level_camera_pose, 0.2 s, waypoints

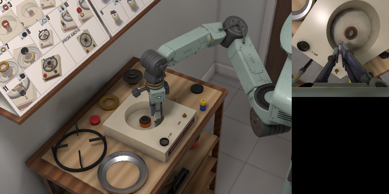R -28 1061 1018, 0 100 0, -23 0 97, 8. Base. Camera 1172, -5 69 72, 100 7 0
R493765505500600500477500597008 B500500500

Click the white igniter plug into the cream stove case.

R493767505500600500477500597000 B501500500
